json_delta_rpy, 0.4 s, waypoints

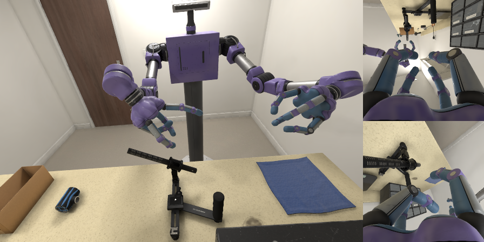R 757 -174 227, 14 55 -82, -5 83 55, 85, tips 0 34 121, 38 0 179, 0 139 161, -45 0 180. L 805 204 289, 27 -93 -24, 70 37 -61, 46, tips 0 33 179, 33 0 179, 0 -33 179, -33 0 179. Camera 1244 -138 600, -85 1 -53, 7 99 -8

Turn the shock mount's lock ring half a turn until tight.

{"right": {"position": {"x": -82.0, "y": -66.9, "z": -74.8}, "rotation": {"roll": 25.1, "pitch": 3.3, "yaw": -9.1}, "thumb": {"thumb_x": 0.0, "thumb_y": 0.5, "thumb_z": 0.6}, "index": {"index_x": 0.2, "index_y": 0.0, "index_z": -0.1}, "middle": {"middle_x": 0.0, "middle_y": 0.9, "middle_z": -0.9}, "ring": {"ring_x": 0.3, "ring_y": 0.0, "ring_z": -0.1}}, "left": {"position": {"x": -0.1, "y": -0.1, "z": 0.1}, "rotation": {"roll": -0.1, "pitch": -0.1, "yaw": 0.0}, "thumb": {"thumb_x": 0.0, "thumb_y": -0.3, "thumb_z": -0.2}, "index": {"index_x": -0.1, "index_y": 0.0, "index_z": 0.0}, "middle": {"middle_x": -0.1, "middle_y": 0.2, "middle_z": -0.1}, "ring": {"ring_x": -0.3, "ring_y": 0.0, "ring_z": 0.1}}}
